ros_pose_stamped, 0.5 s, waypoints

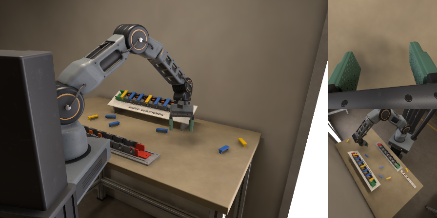R 394 -346 76, -40 -5 -91, -19 98 4, 75. Base. Camera -558 -397 489, 94 13 -33, 15 -99 3
pose: {position: {x: 0.3944, y: -0.3455, z: 0.0758}, orientation: {x: 0.098, y: -0.973, z: 0.002, w: 0.208}}
gripper: {position: 0.0751}
base: {forward: 0.0000, left: 0.0000, turn_left: 0.000}

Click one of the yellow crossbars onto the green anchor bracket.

pose: {position: {x: 0.4138, y: -0.4572, z: 0.0742}, orientation: {x: 0.437, y: -0.855, z: 0.122, w: 0.252}}
